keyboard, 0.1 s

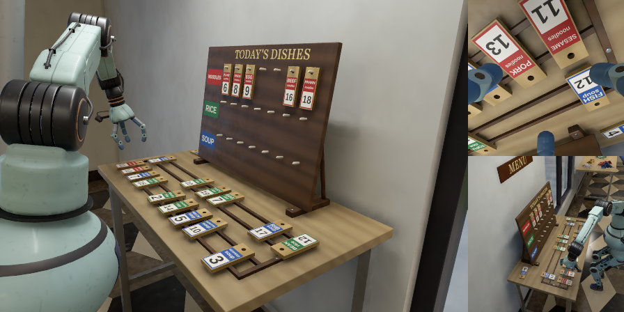R -406 324 1253, 22 97 8, 46 -18 87, 84, tips 0 -50 146, 44 25 146, -44 25 146. Base. Camera 1201, 0 29 96, 100 -1 0

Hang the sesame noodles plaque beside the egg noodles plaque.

> a13 f17 w1 k1 e7 j4
